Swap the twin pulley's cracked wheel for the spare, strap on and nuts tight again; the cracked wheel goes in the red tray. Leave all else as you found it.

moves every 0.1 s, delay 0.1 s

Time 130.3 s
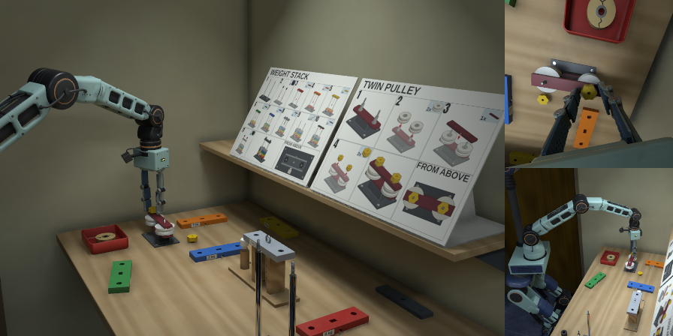C514 R426629657500600501412500548041e383531585

R500500500500443499500
R501500500500443499500
R500500500500443500500
R500500500500444500500
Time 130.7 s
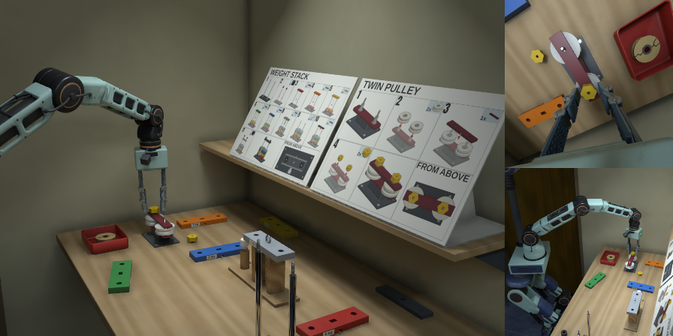C514 R426628657500600501407501464041e387532582

R500500500500443500500
R500500500500444499500
R500500500500445499500
R499500500500444500500e512506493
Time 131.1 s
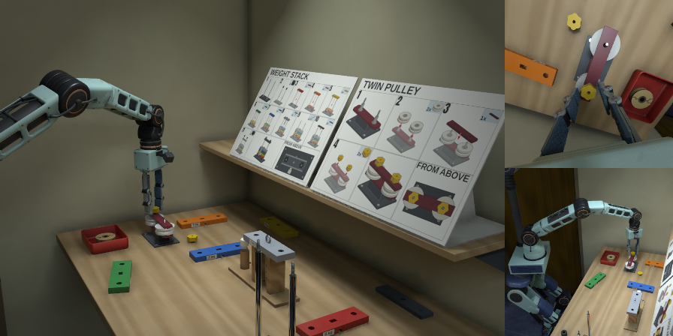C514 R426628657500600500476500403041e392534579

R500500500500444500500
R501500500500443500500
R500500500500443500500
R501500500500446500500
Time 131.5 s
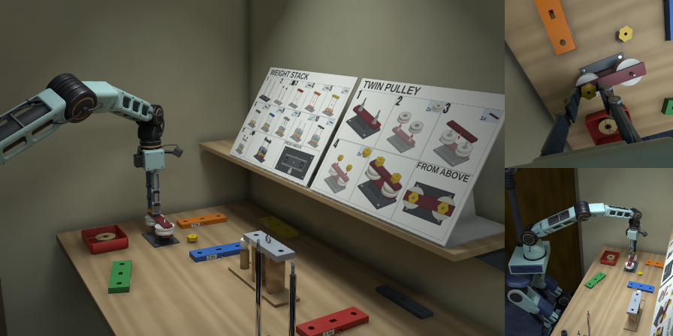C514 R426628657500600500549500413041e395536577

R500500500500464500500
R500500500500485500500
hold
hold
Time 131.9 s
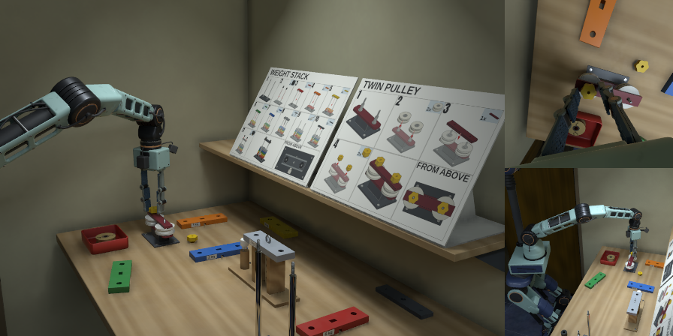C514 R426628656500600500587500451041e397538576

R500500500501501500474
hold
R500500500500500500500
hold
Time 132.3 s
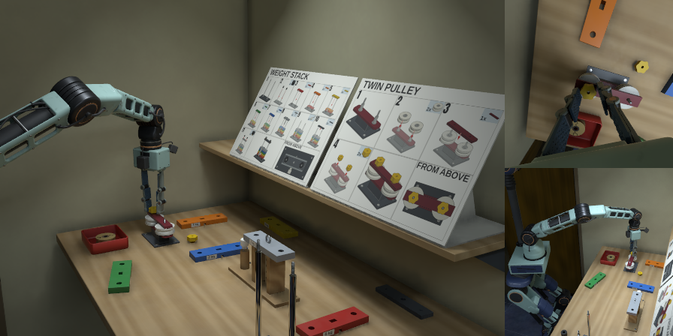C514 R426628657500600501587501451030e398537575

R500500500
hold
R500500500500502500500
R500500500500519500500
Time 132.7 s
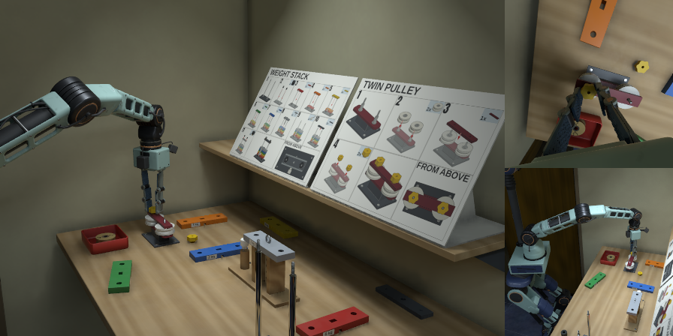C514 R426628657500600500587500451029e397537576

R500500500500542500500
R500500500500554500500
R500500500500556500500
R500500500500557501500
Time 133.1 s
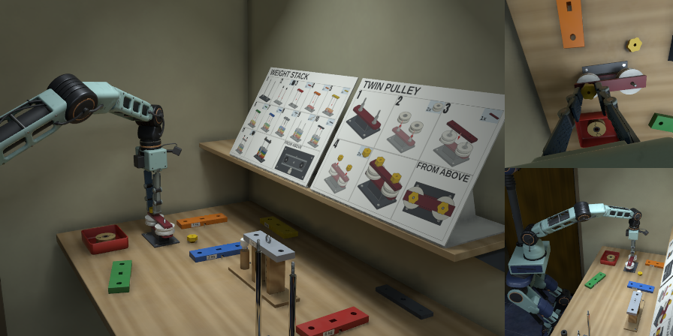C514 R426628657500600500541500409029e394535578

R500500500500556501500
R500500500500556500500
R500500500500556500500
R500500500500556500500
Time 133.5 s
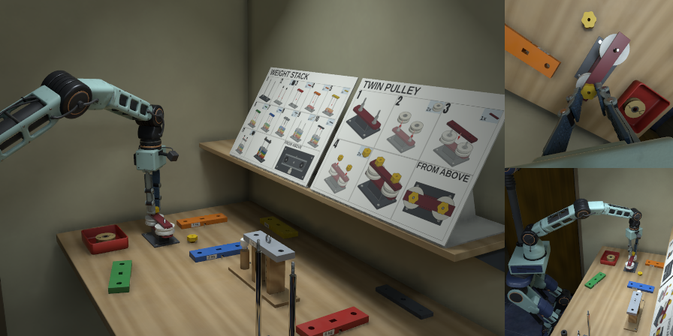C514 R426628657500600500467500405029e391533579

R500500500500556500500
R500500500500556500500
R500500500500555501500e494499504
R500500500500557501500
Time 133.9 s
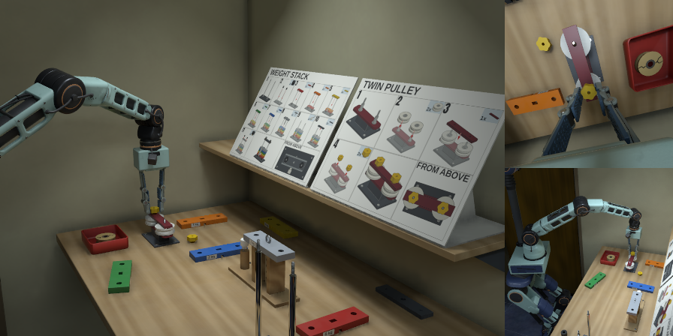C514 R426628657500600501407501462029e387532582

R500500500500557501500
R500500500500557501500
R500500500500557501500
R500500500500556501500
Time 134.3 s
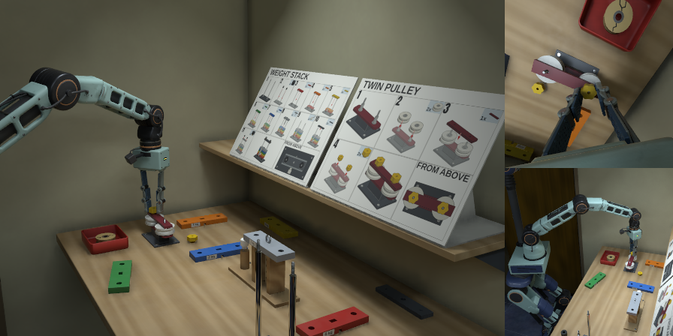C514 R426628657501600501417500555029e382531585

R500500500500556501500
R500501500500557501500
R499501500500556501500
R499501500500556500500
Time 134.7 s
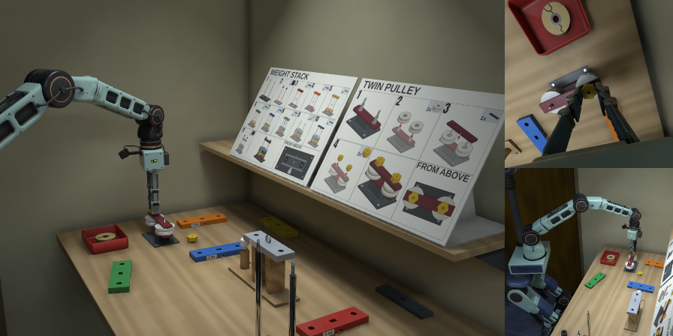C514 R426628657500600500477500597029e379531588

R499501500500556500500
R499501500501557500500
R499501500500557500500
R500501500500556501500
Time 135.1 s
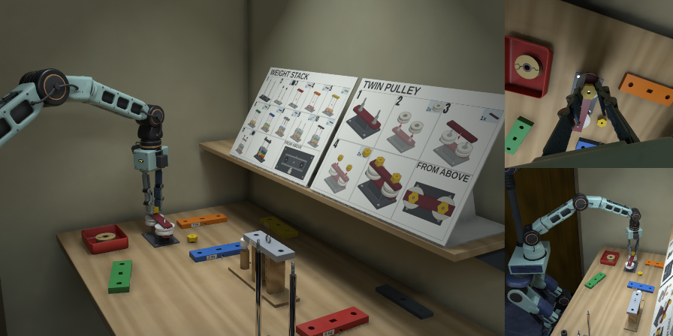C514 R426629657500600500567500574029e373532591

R500501500500555501500
R499501500500556500500
R499501500499556500500
R500501500499549500500
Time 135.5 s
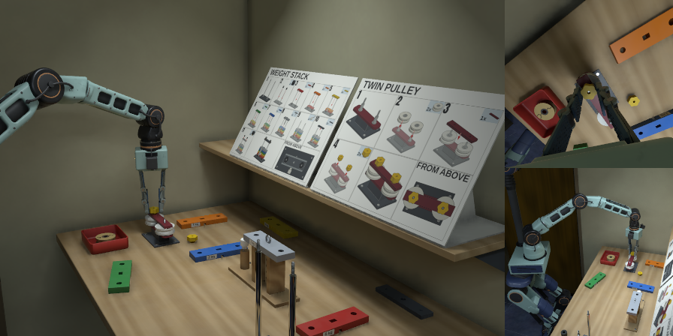C514 R426629657500600501600500498029e369533594

R500501500500539500500
R500501500500532501500
R500501500500526501500
R500501500500516500500
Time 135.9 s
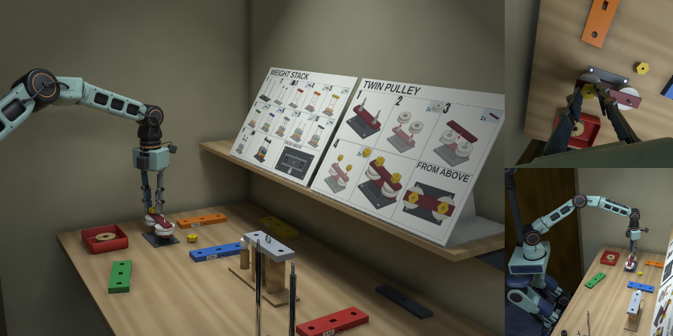C514 R426629657500600500584500445029e367534596

hold
hold
R500501500500502500515
hold
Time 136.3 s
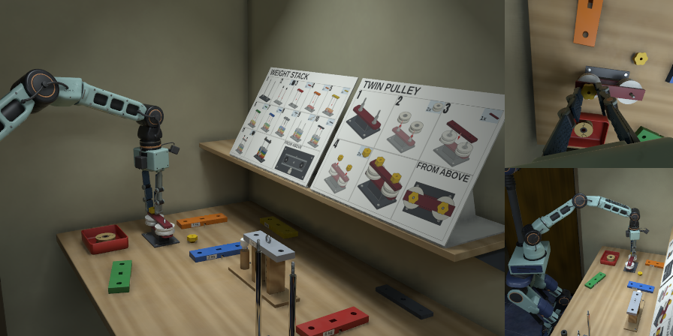C514 R426629657500600501579500438029e367534596

R500500500
R500499500500500500500
R500498500500498500500
R501486500500483500500
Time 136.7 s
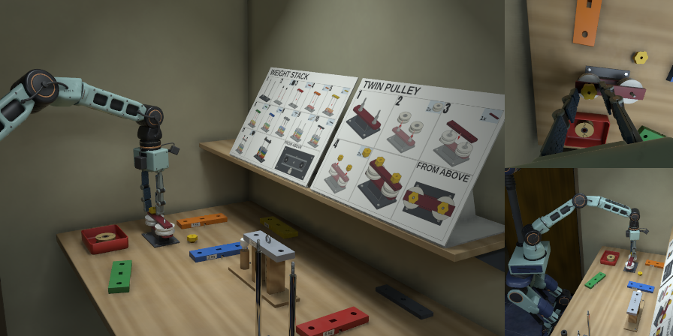C514 R426629657500600501578500438044e367534596

R503471499500464500500
R506468497500453500500
R509476495500451500500
R514487492500450500500
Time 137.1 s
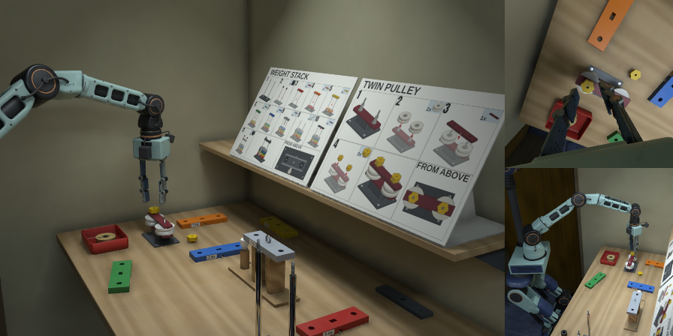C514 R427618656500600501599500488044e370529591

R518495490500450500500
R522505488500450500500
R526514486500451499500
R529521484500451499500
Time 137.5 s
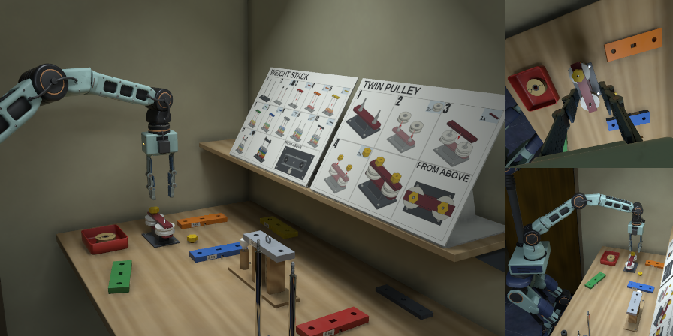C514 R435616652500600500586500552044e376529588

R530524484500451500500
R531525484500451500500
R532526483500450499500
R527529486500450499500
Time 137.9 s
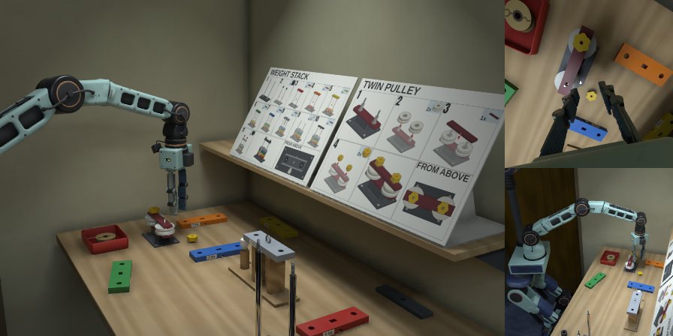C514 R450628644500600500518500598044e390538583

R519531490500453500500
R510522495500468500500
R504509498501487499500
hold
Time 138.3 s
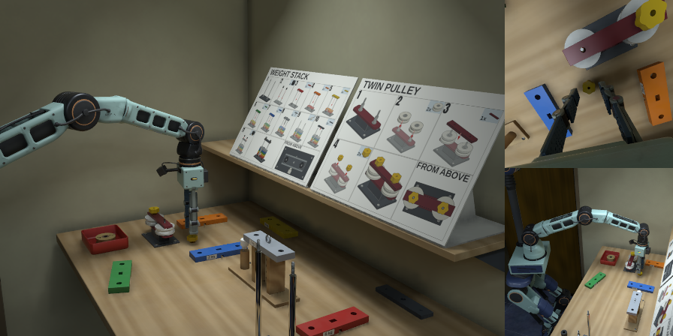C514 R457638640499600500464500593044e396544582

hold
R500509500
R499517500499500500500
R499517500
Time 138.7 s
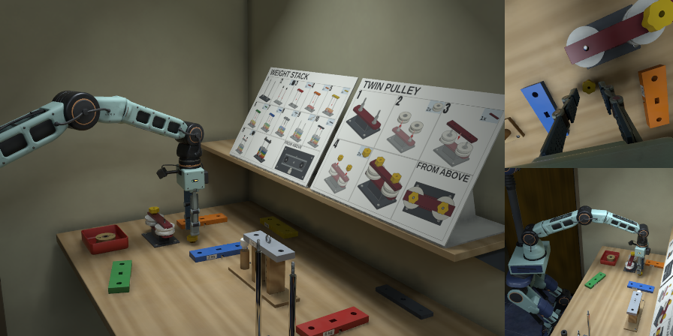C514 R457641640500600500462500593044e396545582

R500512501500500500500
R500506500
hold
hold
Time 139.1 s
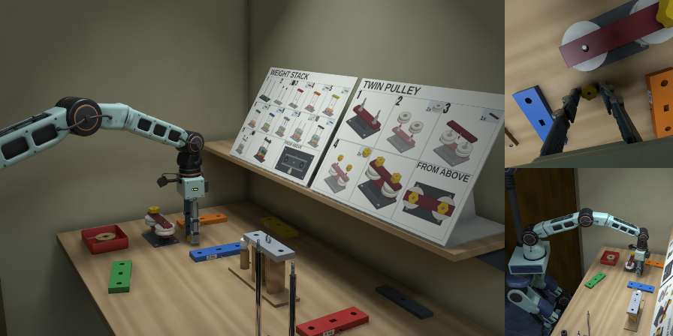C514 R456646640500600500462500592044e396547582

hold
hold
R500500500500500500471
hold
hold
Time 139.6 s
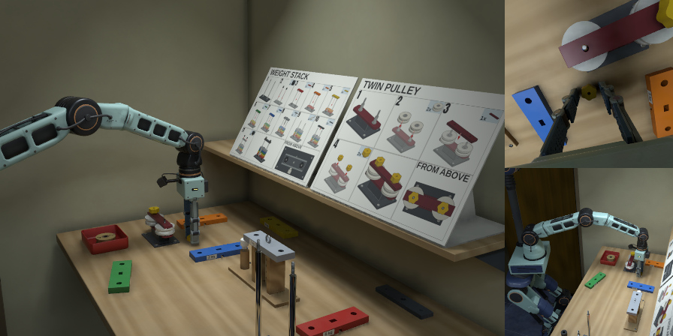C514 R456645640500600500462500592044e396547582

hold
hold
hold
R500495500
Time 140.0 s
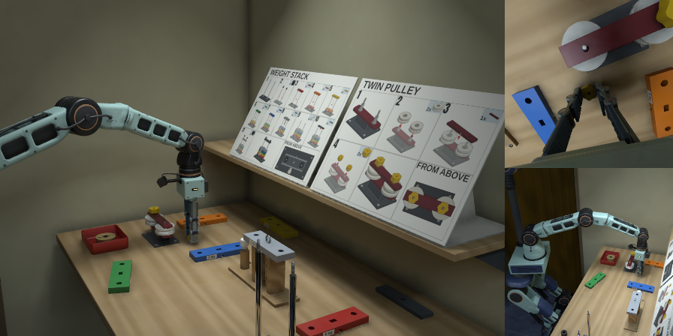C514 R456645640500600500462500592029e396547582

R500487500
R500481500500488500500
R500480500500466500500
R500481500500452500500
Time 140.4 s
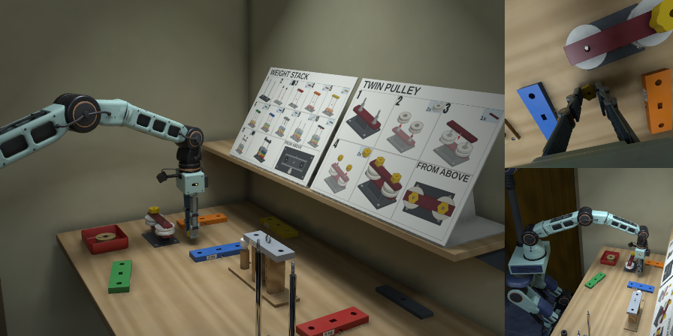C514 R456641640500600500455500589029e396544582

R499482500500448500500
R497483500500447500500
R496484499500446500500
R494486499499447500500
